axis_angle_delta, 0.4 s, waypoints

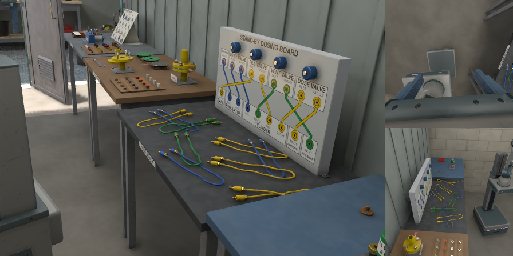R 336 -138 445, 0 0 -100, 0 -100 0, 110. Base. Camera -855 99 604, 72 -59 -37, -62 -78 4

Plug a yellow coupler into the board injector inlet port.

position: 0.1 0.1 0.0
base: 2.3 -0.1 -5.3
